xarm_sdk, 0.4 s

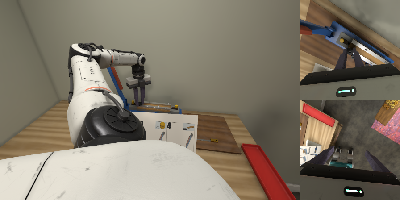R 435 -72 460, 0 0 -100, 0 -100 0, 128. L 147 762 124, 0 0 -100, 94 34 0, 25. Base. Head 80 32. Camera 86 88 566, 15 83 -53, 98 -18 0
right.set_servo_cartesian([434.6, -71.7, 460.1, -180.0, 0.0, 0.0])
right.set_gripper_position(850)
left.set_servo_cartesian([147.1, 762.1, 124.3, -179.8, -0.1, 109.8])
left.set_gripper_position(164)
base.move(0.0, 0.0, 0.0)
head.move(79.6, 32.1)

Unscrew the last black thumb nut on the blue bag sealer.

right.set_servo_cartesian([434.7, -72.0, 460.1, -180.0, 0.0, 0.0])
left.set_servo_cartesian([148.0, 762.8, 124.4, -179.8, -0.2, 164.2])
left.set_gripper_position(84)
base.move(-0.1, -0.1, 0.0)
